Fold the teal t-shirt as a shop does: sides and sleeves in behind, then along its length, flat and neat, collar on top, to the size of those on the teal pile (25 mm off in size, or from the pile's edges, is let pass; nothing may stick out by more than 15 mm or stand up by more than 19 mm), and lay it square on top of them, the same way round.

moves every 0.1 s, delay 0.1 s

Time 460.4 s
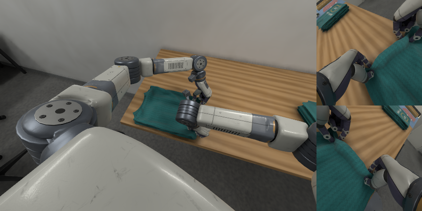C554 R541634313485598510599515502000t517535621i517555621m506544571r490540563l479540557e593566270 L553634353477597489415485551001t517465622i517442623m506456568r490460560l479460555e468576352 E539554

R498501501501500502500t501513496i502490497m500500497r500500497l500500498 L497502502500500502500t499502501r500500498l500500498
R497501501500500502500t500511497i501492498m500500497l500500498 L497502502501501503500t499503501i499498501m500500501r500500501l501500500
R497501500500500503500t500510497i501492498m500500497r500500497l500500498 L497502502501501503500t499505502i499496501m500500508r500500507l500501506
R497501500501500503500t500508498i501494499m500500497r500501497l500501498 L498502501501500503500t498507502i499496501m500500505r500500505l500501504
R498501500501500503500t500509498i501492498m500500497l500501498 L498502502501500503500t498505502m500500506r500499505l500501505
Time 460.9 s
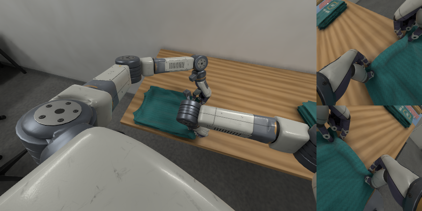C554 R540634313481597511598519502000t516536622i516556623m506544566r490540559l479540554e594566269 L552634354473596491416481551006t516467623i515436625m506456572r490460564l479461558e469576352 E539554

R498501500501500504500t500510498i501491498m500500497r500501498l500501498 L498502502501500504500t500496499i501507498m500500502r500499501l500500501
R498501500501500504500t501513496i502488496m500501498l500501498 L497502502501500505500t500486496i502515495m500500499r500499498l500499499
R498502500501500505500t501518494i503484494r499501499 L497502502501500505500t502476491i504524491m500500497l501500497
R497502500502500505500t502522491i504480491 L498501502502500505500t503471486i505527486m500500497r500500497l501500497
R498502500502500507500t503531485i505472485r500502499 L499502501502500506500t504470484i506528485m500500497r500500497l501500498e509492501
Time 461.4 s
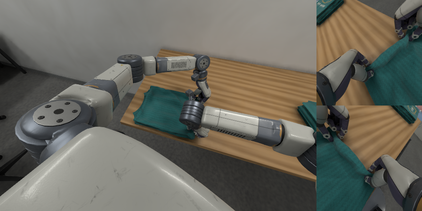C554 R539634313474596514597526503000t516536623i517555623m507545563r490542557l478542551e597568267 L551634354466594493418474550000t516462622i516443623m506457571r491459562l479461556e471574352 E539554

R498501500502500508500t504533483i506471483 L499502501502500507500i506529484m500500497l500500498
R498501500502499508500i506471483e511502490 L499502501502500508500t504470484m500500497r499500497l500500498
R499502499502499508500t504534483 L499502502503500508500i506530484m500500497l500500498
R499501499502500506500i506470483 L499501501502500506500t503469484m500500497r500499497l500499498
R499501500 L499501501501500504500i507531483m500500497l500499498
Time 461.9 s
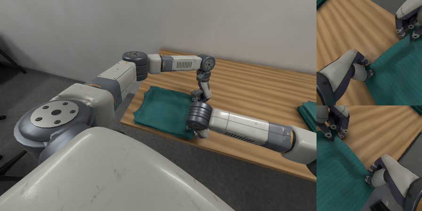C554 R538634313462591517592538504000t517537623i517555623m507545563r490543556l478542551e602569262 L550634355455589496421462549000t516461622i516444623m506456566r490459559l479460553e477571352 E539554

R499501501500500501500m500501499 Lt504468483i506531483m500500497r500499498
R499501501t503534482i506469482 Lt504467483m500499498r499499498l500499499
Li507531482m500499498l500499499
Lr500499499
Rt503535482 Lt504466482i507532482r500499499l500499499
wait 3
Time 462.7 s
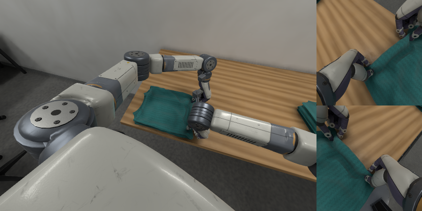C554 R537634313461591517592539504000t517536623i517554623m507546562r490543556l478542551e602570262 L550634355454589496422461549000t516462623i516445624m507455562r490457555l478458551e477571352 E539554

Li507533481
L499501501
Lt504465481
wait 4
R499497500e500495500 L500497501e501497500
R499490500e500488500 L500490501e501491500
R500483500i506469482e500481500 L500483500e501483500
R500476500e501477500 L500476499e500477500
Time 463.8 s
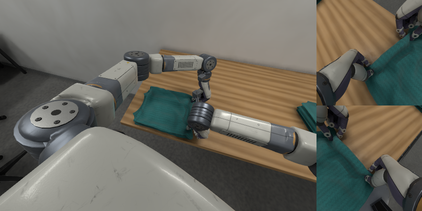C554 R537634313461591517592539504000t517537623i517554624m507546562r490543556l478542551e602568262 L550634355453588496422461549000t516462623i516445624m507455562r490457555l478458551e477570352 E539554

R500471499t504535482e501474500 L500470499e500474501
R500471500i507468481e501474500 L500470500e500474501
R500475500t504536481e501476500 L500475501e501476500
R500478500e500477500 L500478501e501477500
R500477500e500477500 L500477500e501477500
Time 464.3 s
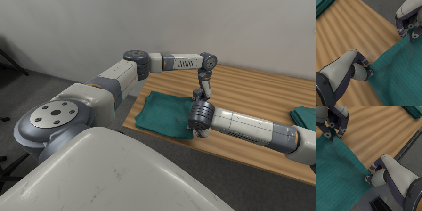C554 R537632313461591517592539504000t516536624i517553624m507546562r490543556l478542551e602567262 L550633355454588496422461549000t516462623i516445624m507455562r490457555l478458551e477569352 E539554

R500476500e501477500 L500476500e501476500
R500477500e501477499 L500477500e501477500
R500478499e501477499 L501477500e501477500
R500478500e501477499 L501478500e501477500
R500480500e500479499 L500480500e501478499
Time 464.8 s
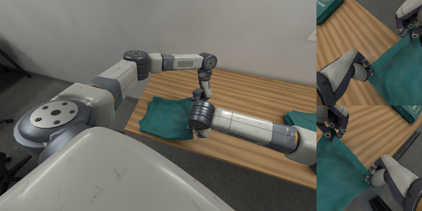C554 R537632313461591517592539504000t516536624i517553624m507546562r490543556l478542551e602567262 L550633355454589496422461549000t516462623i516445624m507455562r490457555l478458551e477570352 E539554

R500485500e500482499 L500486500e502482499
Re500491499 L500493500
hold
hold
hold
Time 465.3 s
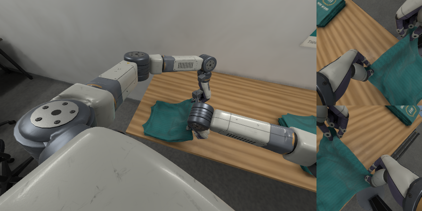C554 R537635313461591517592539504000t516536624i517553624m507546562r490543556l478542551e602570262 L550635355454589496422461549000t516462623i516445624m507455562r490457555l478458551e477572352 E539554

hold
hold
hold
hold
R500495500500500499500 L500495500
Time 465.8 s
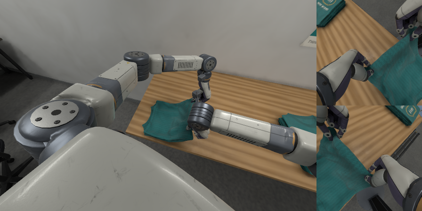C554 R537634313461591517592539504000t516536624i517553624m507546562r490543556l478542551e602570262 L550634355454589496422461549000t516462623i516445624m507455562r490457555l478458551e477571352 E539554

R500489500500500497500 L499489500500500498500
R500485500499499496500 L499484501499500496500
R500483500499499495500 L499483501499500495500
R500482500498500495500 L500482501499500495500
R500481500498500495500e496484508 L501481501499499495500
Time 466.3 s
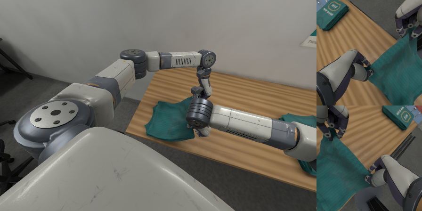C554 R538627313467593515595532504000t516536624i517554624m507546562r490543556l478542551e600565265 L550628355459591495420466549000t516462623i516445624m507455562r490457555l478458551e473570353 E539554

R501481500498499495500 L501480501498499495500
R501479500498499494500 L500479501498499494500
R502479500498499494500 L500479501498499494500
R502478501498499493500 L501478501498499493500
R503478501498499493500 L501477501498499493500
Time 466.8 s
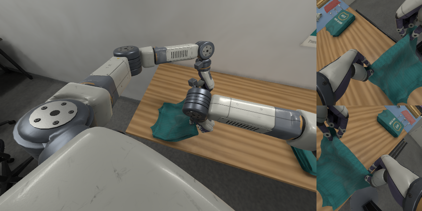C554 R539617313477597512597523505000t517536624i517554624m507546562r490543556l478542551e597557269 L551617355469595492416476549000t516462623i516445624m507455562r490457555l478458551e468567354 E539554

R503477501498499493500e492473508 L501477502498499493500
R503476501498498493500e491463508 L501477502498499493500e495496502
R504476501498498492500e490458507 L502476503498498492500e491492503
R507476502498497491500e490460504 L501476503498496492500
R509475503498495491500e492464501 L502474504498495491500
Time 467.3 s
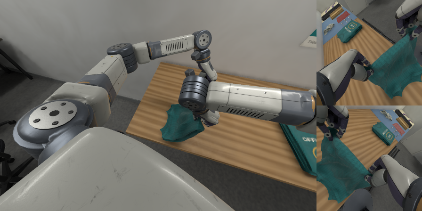C554 R541606314490599508599510507000t517536623i516554624m507546562r490543556l478542551e593541272 L552606356482598488412489546000t516462623i516445624m507455562r490457555l478458551e463564356 E539554

R512474503498493491500e495465497 L502474506498494491500
R515474504498492491500e498471495 L503474507498492491500
R518474505498491491500e502474492 L504474507498490491500
R520474506499490491500t503536481 L504474508498490491500
R522476506499489491500 L504477509499489491500
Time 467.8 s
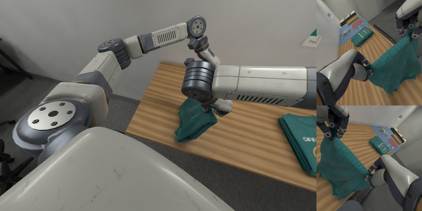C554 R550593316504600505598495521000t517537623i516554624m507546562r490543556l478542551e592526269 L554593359499599483406505534000t516461623i516444625m507455562r490457555l478458551e456562356 E539554

R523478507500488491500i507467480 L505478509500489491500
R523481508500488491500 L506481508500489491500t505465481
R524483508500489492500 L507483508500489492500i507534480
R526484509500489492500 L508484509500488493500
R527485510501489493500 L509485509501488493500
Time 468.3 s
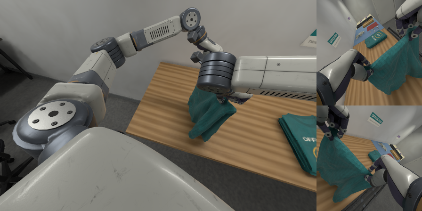C554 R562584320517598506590482540000t518537623i516555624m507546562r490543556l478542551e597519262 L558584364516598485403518515000t515461623i516444625m507455562r490457555l478458551e451561356 E539554

R529486512502488493500e513487481 L511486509501488493500
R530487513502488494500 L512487510501489493500
R531487514502488494500 L513487510502488493500
R532488515502488494500 L514488510502488494500
R533489516502488494500 L515489511502488494500
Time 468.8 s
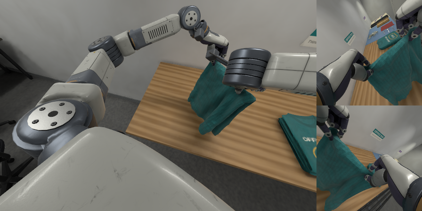C554 R577577327526596513577471557000t518538623i516555624m507546562r490543556l478542551e605515252 L565577369530595492405529496000t515461623i516444625m507455562r490457555l478458551e450560356 E539554

R534490516502488495500e515498479 L516491511502488495500
R533492517502489495500e514499480 L516493510502488495500
R533493517503489496500e514502481 L516493510502489495500e507494501
R531495517503489496500e514505482 L516494510502489496500
R531496517502490497500e513507484 L516496510503489497500
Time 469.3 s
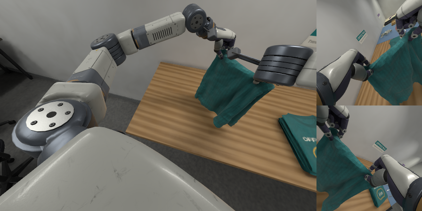C554 R594573336530593522562463569000t519538623i516555625m507546562r490543556l478542551e612515243 L573573374538592501410537478000t515461623i516444625m507455562r490457555l478458551e454558357 E539554

R529498517502490497500e511508487 L516498509503490497500
R529499517502491497500e510508489 L516498509502491497500
R528499517503491498500e509508490 L516498510502491497500
R527499517503492498500 L516499509502492498500
R526499516502492498500 L516499509502492498500
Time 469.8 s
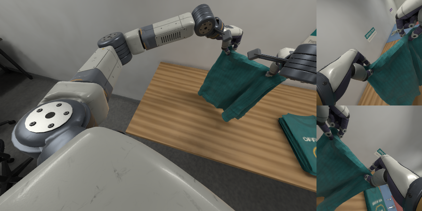C554 R608572345531590530549458577000t519538623i516555625m507546562r490543556l478542551e616518238 L581572379541590511416542466000t514461623i517444625m507455562r490457555l478458551e461558357 E539554

R526499516502492498500 L516499509502492498500
R524500516502493499500t501535481 L515499509502493498500
R523500516502494499500e503506499 L514499509502493498500
R522500516502494499500e501504501 L514499509502494499500
R521500515502494499500i508465479 L513500508501494499500
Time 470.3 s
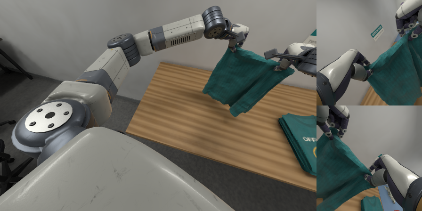C554 R619571353530589535538455581000t520538623i516555625m507546562r490543556l478542551e618522237 L589572384542589518422546457000t514461623i517444625m507455562r490457555l478458551e469558356 E539554

R520500514502495500500 L514499507501494499500
R519499513501495500500 L513499507501495499500
R517499512501495500500 L512499507501495499500
R515500512501496500500 L511500507501496499500
R514501511501497500500 L510500506501496499500
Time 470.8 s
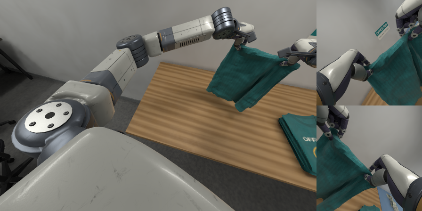C554 R628571359527588539530453583000t520539623i516556625m507546562r490543556l478542551e618525239 L595571388542588523426547451000t514461623i517444625m507455562r490457555l478458551e477559354 E539554

R512500509501497500500 L508500505501497499500
R508500505 L505499503501498500500
hold
hold
hold
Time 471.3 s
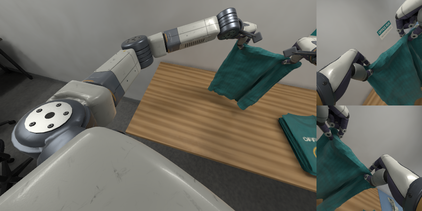C554 R632571362526588541528453584000t520539623i516556625m507546562r490543556l478542551e618526240 L598571389541588525428548450000t514460623i517444625m507455562r490457555l478458551e480559354 E539554

hold
hold
hold
hold
hold
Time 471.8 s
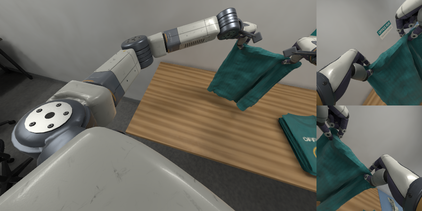C554 R632571362526588541528453584000t520539623i516556625m507546562r490543556l478542551e618526240 L598571389541588525428548450000t514460623i517444625m507455562r490457555l478458551e480559354 E539554

R500499500
hold
hold
hold
hold
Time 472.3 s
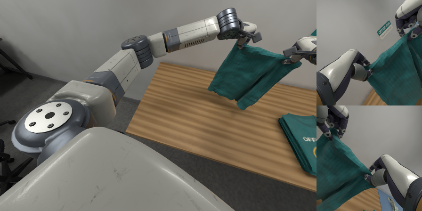C554 R632571362526588541528453584000t520539623i516556625m507546562r490543556l478542551e618526240 L598571389541588525428548450000t514460623i517444625m507455562r490457555l478458551e480559354 E539554

hold
hold
hold
hold
hold
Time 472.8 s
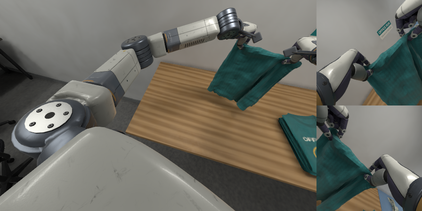C554 R632571362526588541528453584000t520539623i516556625m507546562r490543556l478542551e618526240 L598571389541588525428548450000t514460623i517444625m507455562r490457555l478458551e480559354 E539554

hold
hold
hold
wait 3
B500498501
B502495502
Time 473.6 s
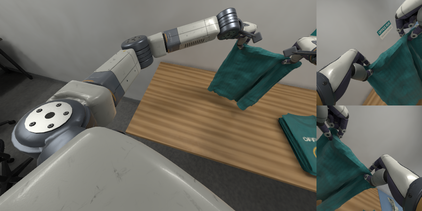C554 R632571362526588541528453584000t520539623i516556625m507546562r490543556l478542551e618526240 L598571389541588525428548450000t514460623i517444625m507455562r490457555l478458551e480559353 E539554

B504490504
B506484506
B508479508
B510474510
B511470512
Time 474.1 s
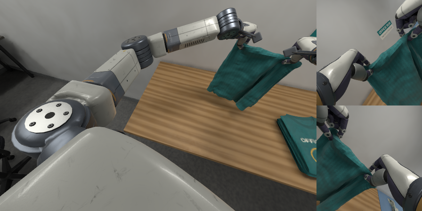C554 R632571362526588541528453584000t520539623i516556625m507546562r490543556l478542551e619526240 L598571389541588525428548450000t514460623i517444625m507455562r490457555l478458551e481559353 E539554

B512465514
B514461516
B515456517
B515452519
B516448520
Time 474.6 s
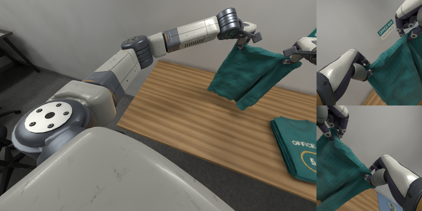C554 R632571362526588541528453584000t520539623i516556625m507546562r490543556l478542551e618526240 L598571389541588525428548450000t514460623i517444625m507455562r490457555l478458551e480559353 E539554

B517445521
B517441522
B516437524
B515435525
B515432526
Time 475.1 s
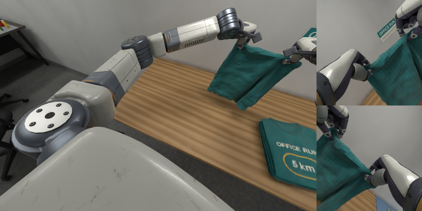C554 R632571362526588541528453584000t520539623i516556625m507546562r490543556l478542551e621526239 L598571389541588525428548450000t514460623i517444625m507455562r490457555l478458551e482559351 E539554

B515430526
B513429526
B511427527
B510427527
B509426527
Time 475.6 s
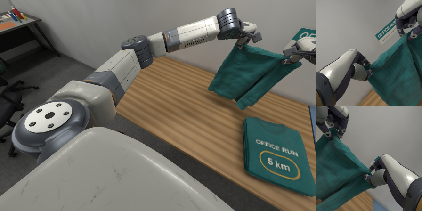C554 R632571362526588541528453584000t521539623i516556625m507546562r490543556l478542551e621526239 L598571389541588525428548450000t514460623i517444625m507455562r490457555l478458551e482559351 E539554

B508427527
B506427527
B504428526
B503430526
B501432525
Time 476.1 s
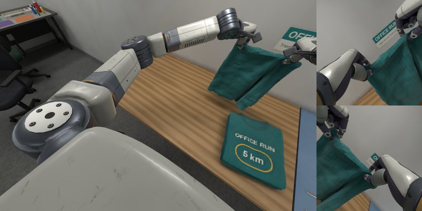C554 R632571362526588541528453584000t521539623i516556625m507546562r490543556l478542551e620526239 L598571389541588525428548450000t514460623i517444625m507455562r490457555l478458551e481559351 E539554

B499434524
B499437523
B498440523
B497443521
B496447519
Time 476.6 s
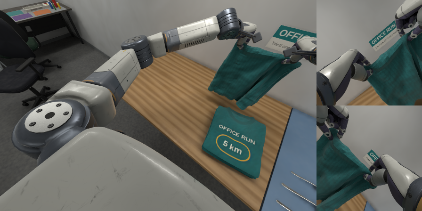C554 R632571362526588541528453584000t521539623i516556625m507546562r490543556l478542551e619526239 L598571389541588525428548450000t513460623i517444625m507455562r490457555l478458551e481559352 E539554

B495451518
B496457517
B496461515
B495465513
B495470511
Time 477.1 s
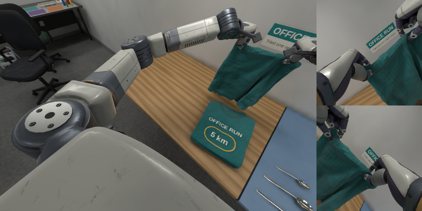C554 R632571362526588541528453584000t521539623i516556625m507546562r490543556l478542551e619526239 L598571389541588525428548450000t513460623i517444625m507455562r490457555l478458551e480559352 E539554

B496475510
B497481508
B498485506
B499491503
B499496501
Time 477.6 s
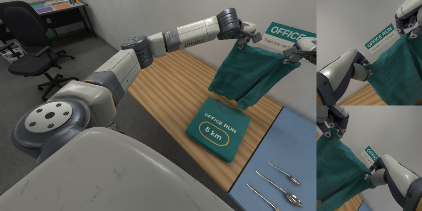C554 R632571362526587541528453584000t521539623i516556625m507546562r490543556l478542551e618526240 L598571389541588525428548450000t513460623i517444625m507455562r490457555l478458551e480559354 E539554

hold
hold
hold
hold
hold
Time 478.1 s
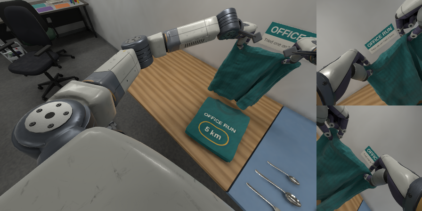C554 R632571362526587541528453584000t521539623i516556625m507546562r490543556l478542551e618526240 L598571389541588525428548450000t513460623i517444625m507455562r490457555l478458551e480559354 E539554

hold
hold
hold
hold
hold
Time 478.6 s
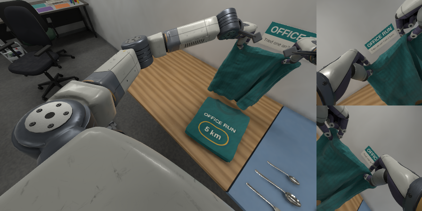C554 R632571362526587541528453584000t521539623i516556625m507546562r490543556l478542551e618526240 L598571389541588525428548450000t513460623i517444625m507455562r490457555l478458551e480559354 E539554

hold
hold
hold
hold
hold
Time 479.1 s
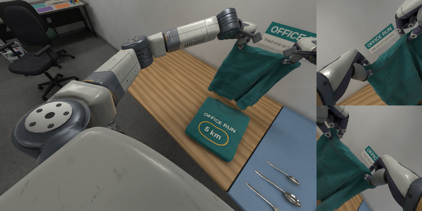C554 R632571362526587541528453584000t521539623i516556625m507546562r490543556l478542551e618526240 L598571389541588525428548450000t513460623i517444625m507455562r490457555l478458551e480559354 E539554

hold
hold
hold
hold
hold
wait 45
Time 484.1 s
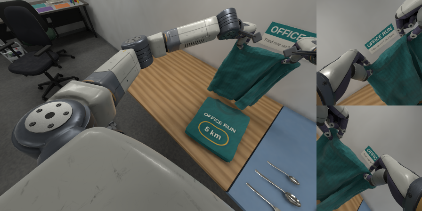C554 R632571362526588541528453584000t523540623i516556625m507546562r490543556l478542551e618526240 L598571389541588525428548450000t513460623i517444625m507455562r490457555l478458551e480559354 E539554

Rt498533482
Ri508464478
hold
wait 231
R504500503499500499500 L504500503
R508500506499500498500 L508500506
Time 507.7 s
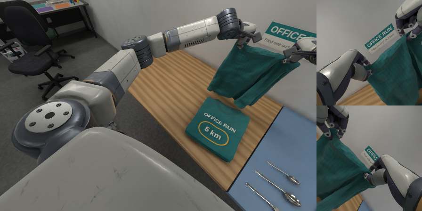C554 R632571362526588541528453584000t523541622i516556625m507546562r490543556l478542551e617526241 L598571390541588525428548450000t513460623i517444625m507455562r490457555l478458551e480559353 E539554

R512500509498501497500 L512500509
R513501509498501496500 L514501509501500500500
R514501510497500496500 L515501510
R515502510497500496500 L515502510501500501500
R515502510498501497500 L514502510
